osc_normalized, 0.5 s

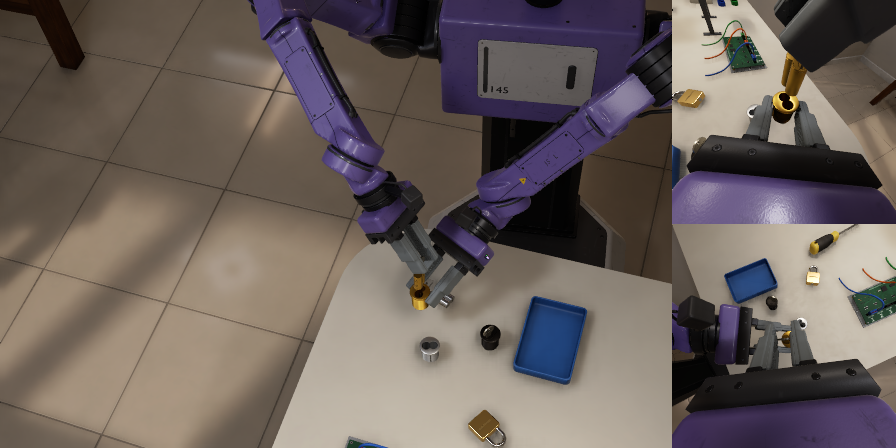R 520 -134 198, 32 53 -79, 92 -38 11, 21. L 524 -134 105, 77 -52 -37, -58 -82 -4, 33. Camera 1318 47 1509, -53 -21 -82, -21 97 -11

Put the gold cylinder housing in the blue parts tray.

[0.009, -0.006, -0.084, 0.033, 0.021, -0.001, 0.69, 0.000, 0.000, 0.000, 0.000, 0.000, 0.000, 0.42]
